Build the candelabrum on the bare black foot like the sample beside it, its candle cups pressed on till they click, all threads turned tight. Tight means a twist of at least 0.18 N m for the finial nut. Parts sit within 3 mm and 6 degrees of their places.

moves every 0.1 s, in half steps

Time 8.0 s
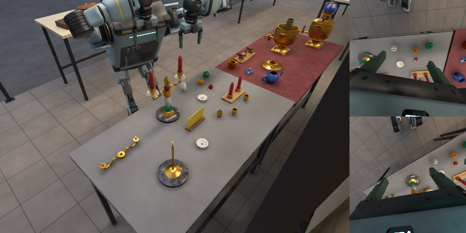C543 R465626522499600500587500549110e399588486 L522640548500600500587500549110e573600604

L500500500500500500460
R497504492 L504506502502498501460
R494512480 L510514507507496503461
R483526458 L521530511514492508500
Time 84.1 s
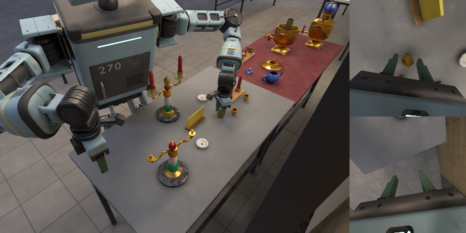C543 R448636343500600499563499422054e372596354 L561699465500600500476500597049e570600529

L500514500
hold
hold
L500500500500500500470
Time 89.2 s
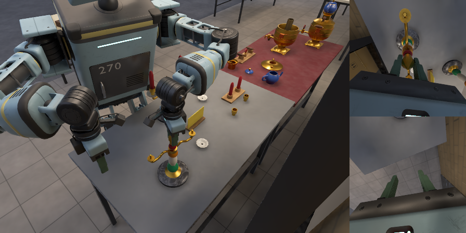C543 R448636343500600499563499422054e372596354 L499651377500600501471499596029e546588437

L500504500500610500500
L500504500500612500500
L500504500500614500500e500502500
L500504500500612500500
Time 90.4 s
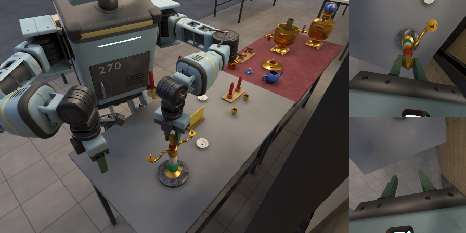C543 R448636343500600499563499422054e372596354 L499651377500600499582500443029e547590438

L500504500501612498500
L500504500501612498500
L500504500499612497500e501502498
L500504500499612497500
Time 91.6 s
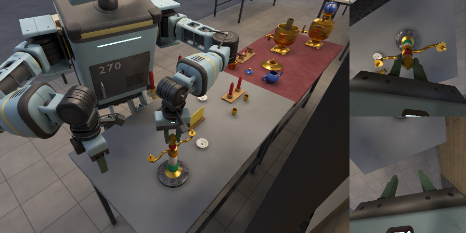C543 R448636343500600499563499422054e372596354 L499651377499600500400499494029e547591438

L500504500500612500500
L500504500500604500500
L500504500500566500500
hold
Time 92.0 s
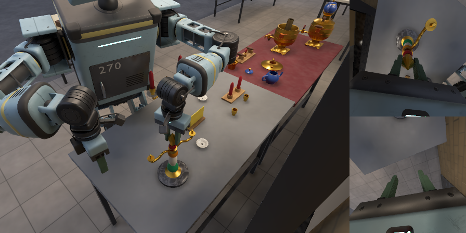C543 R448636343500600499563499422054e372596354 L499651377499600500414499551029e547592438

L500504500500504500500
hold
L500504500500492500510
L500504500500454500500e500494500
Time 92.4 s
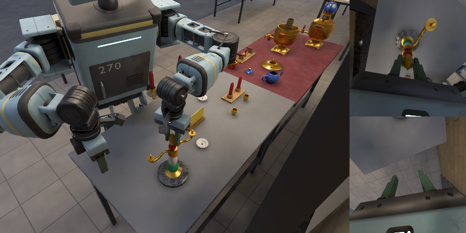C543 R448636343500600499563499422054e372596354 L499651377499600500412499547029e547592438

L500504500500412500500
L500504500500390500500
L500504500500384500500e500498500
L501500498500386500500
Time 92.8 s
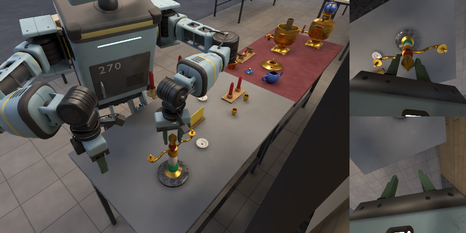C543 R448636343500600499563499422054e372596354 L499651377499600500405499469039e547591438

L500498500500388500500
L500500500500388500500e500496500
L500500500498386499500
L500500500498386499500
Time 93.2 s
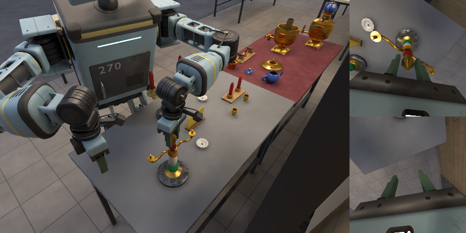C543 R448636343500600499563499422054e372596354 L499651377500600499459499409039e547591438

L500502500500388500500e498498499
L500500500500388500500
L500500500500388500500
L499502502499386502500e501496498
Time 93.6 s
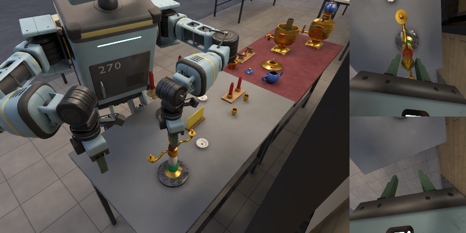C543 R448636343500600499563499422054e372596354 L499652377500600499540499408039e547591438

L500500500499386502500
L500498500500388500500
L500498500500388500500e496496498
L500502500500388500500
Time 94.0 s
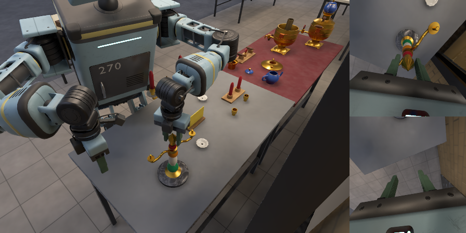C543 R448636343500600499563499422054e372596354 L499651377501600500595499468039e547590438

L500500500500388500500
L500502500500386500500e500496500
L500500500498386499500
L500500500498388499500
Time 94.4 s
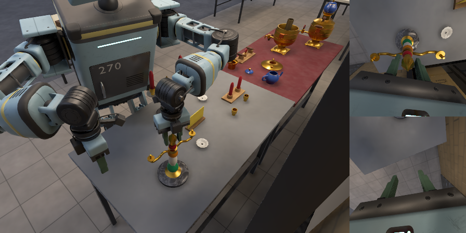C543 R448636343500600499563499422054e372596354 L499651377501600500587499549039e546589437

L500500500499388502500e500496500
L500500500499386502500
L500498500500386500500
L502500501500388500500e500498500
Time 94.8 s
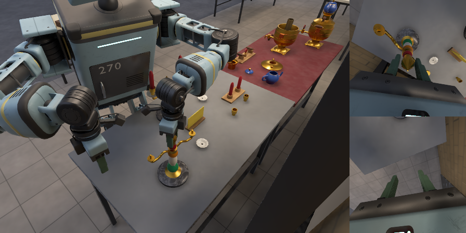C543 R448636343500600499563499422054e372596354 L499651377500600501522499598039e546589437

L500500500498388499500
L500500500498388499500e500494500
L500502500499402502480
L500500500500480500500
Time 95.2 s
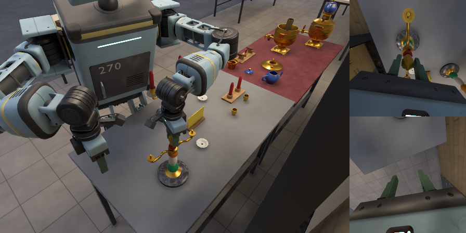C543 R448636343500600499563499422054e372596354 L499651377500600501453499588029e546588437

L500500500500564500500
L500500500500604500500e498500499
L500500500500612500500
L500500500500614500500
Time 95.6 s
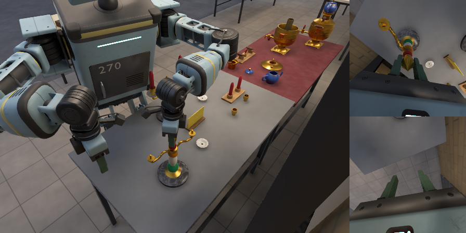C543 R448636343500600499563499422054e372596354 L499651377500600500525500597029e546589438

L500500500501614498500e499500497
L500500500501612498500
L500500500503612499500
L500500500503614499500e498500499
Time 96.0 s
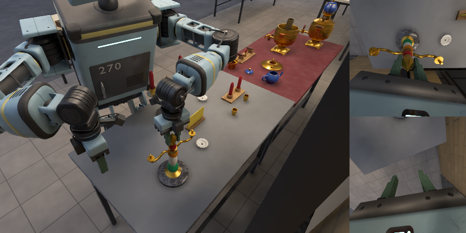C543 R448636343500600499563499422054e372596354 L499651377500600500589500546029e547590438

L500500500501614498500
L500500500501612498500
L500500500501612498500e498500499
L500500500501614498500
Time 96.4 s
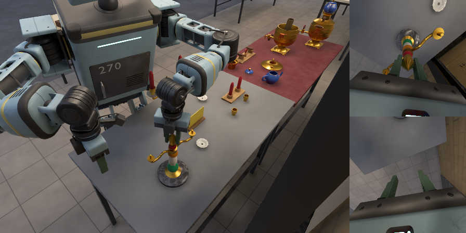C543 R448636343500600499563499422054e372596354 L499652377500600499594500465029e547590438

L500500500501614498500
L502500501501614498500e500498500
L502500501499612497500
L502500501499612497500
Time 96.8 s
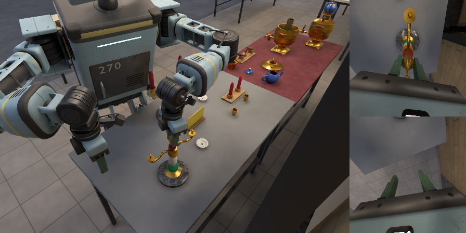C543 R448636343500600499563499422054e372596354 L499652377499600500537500407029e547590438

L500500500499614497500
L500500500499614497500e500496500
L500500500499612497500
L500500500498612499500
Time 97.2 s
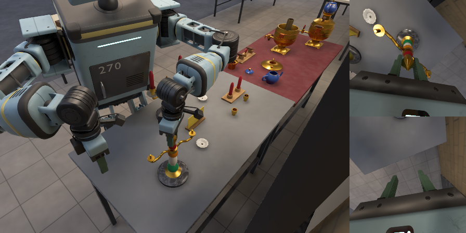C543 R448636343500600499563499422054e372596354 L499652377499600500456500410029e547591438

L500500500500614500500e502500501
L500500500500614500500
L500500500500614500500
L500500500500612500500e500500500
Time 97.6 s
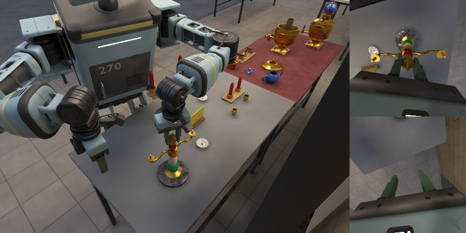C543 R448636343500600499563499422054e372596354 L499652377499600500404499473029e547592438

L500500500500612500500
L500500500500614500500
L500500500500606500500e498500499
L500500500500566500500
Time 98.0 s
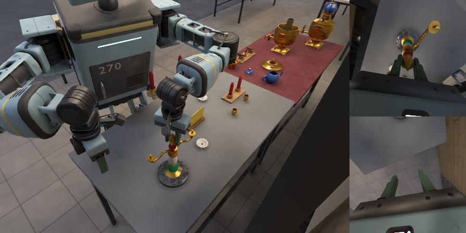C543 R448636343500600499563499422054e372596354 L499652377499600500412499548029e547592438

L500500500500524500500
hold
hold
L500500500500454500510
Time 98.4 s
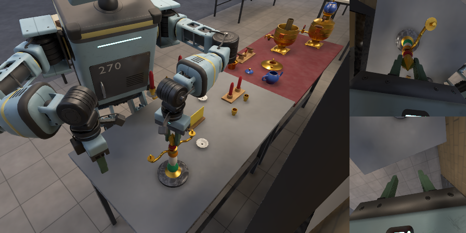C543 R448636343500600499563499422054e372596354 L499652377499600500413499549029e547592438

L500500500500408500509
L500500500500388500500e500496500
L500500500500388500500
L500500500500388500500
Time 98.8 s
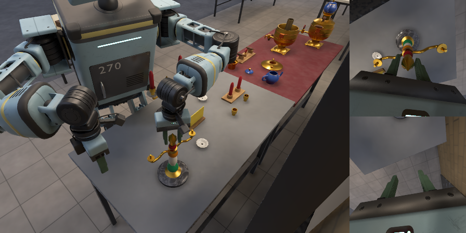C543 R448636343500600499563499422054e372596354 L499652377499600500405499470038e547591438

L500500500500386500500e500496500
L500500500500386500500
L500500500498388499500
L500502500500388500500e500496500
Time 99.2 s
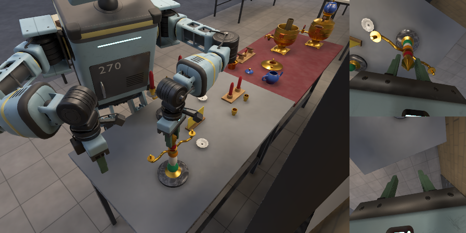C543 R448636343500600499563499422054e372596354 L499652377500600499458499409038e547591438

L500500500500388500500
L500498500500388500500
L500500500500386500500e498498499
L500500500500386500500
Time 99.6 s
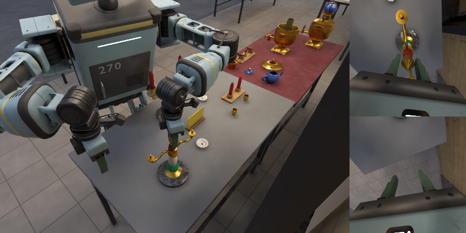C543 R448636343500600499563499422054e372596354 L499652377500600500540499408038e547591438

L500500500498388499500
L500502500500388500500e500496500
L500500500500388500500
L500500500500386500500
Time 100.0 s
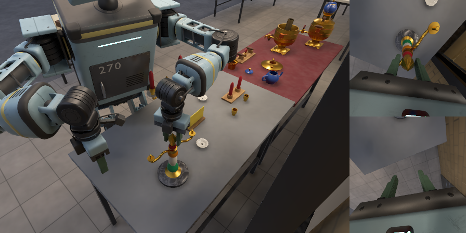C543 R448636343500600499563499422054e372596354 L499652377501600500595499467038e547590438

L500500500497386501500e500496500
L500500500497388501500
L500498500500388500500
L500500500500386500500e499498497
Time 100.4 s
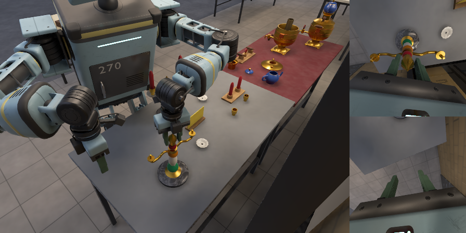C543 R448636343500600499563499422054e372596354 L499652377501600500587499549038e546590437

L500500500500388500500
L500500500500388500500e500494500
L500498500499386502500
L500500500498386499500
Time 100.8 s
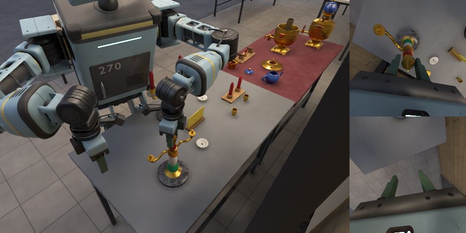C543 R448636343500600499563499422054e372596354 L499652377500600501522499598038e546589437

L502502501500388500500e500496500
L500500500500388500500
L500500500500402500481
L500500500500480500500
